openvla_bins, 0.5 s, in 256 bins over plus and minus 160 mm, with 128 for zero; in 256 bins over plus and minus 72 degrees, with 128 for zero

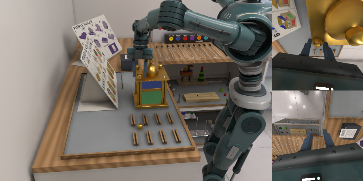R 225 -372 1535, 1 89 46, -94 17 -30, 34. L 16 -73 1179, -3 96 27, 99 7 -16, 36. Base. Camera 665, -1 -89 -46

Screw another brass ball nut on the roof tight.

128 128 128 128 128 128 79 128 131 129 144 123 123 84 128 128 128
